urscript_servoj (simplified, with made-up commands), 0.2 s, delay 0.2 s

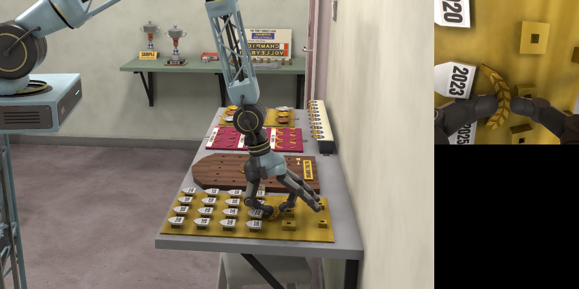R joints -1 55 -3 111 14 -3 -4, 725 -32 14, 28 -6 -96, 94 -18 29, 13, tips 0 -22 158, 30 106 171, 0 14 160, -30 105 171. Torso joints 587. Base. Camera 469 -1408 651, 6 95 -30, 100 -7 0
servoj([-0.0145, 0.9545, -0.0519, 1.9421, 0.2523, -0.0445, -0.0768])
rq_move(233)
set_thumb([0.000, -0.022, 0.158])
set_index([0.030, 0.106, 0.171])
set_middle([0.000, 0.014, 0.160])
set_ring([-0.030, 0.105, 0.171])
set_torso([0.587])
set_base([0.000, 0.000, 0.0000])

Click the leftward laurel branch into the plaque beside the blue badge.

servoj([-0.0145, 0.9495, -0.0521, 1.9424, 0.2510, -0.0405, -0.0778])
rq_move(255)
set_thumb([0.000, -0.018, 0.157])
set_index([0.030, 0.101, 0.173])
set_middle([0.000, 0.009, 0.158])
set_ring([-0.030, 0.103, 0.172])
set_base([0.000, 0.000, -0.0003])
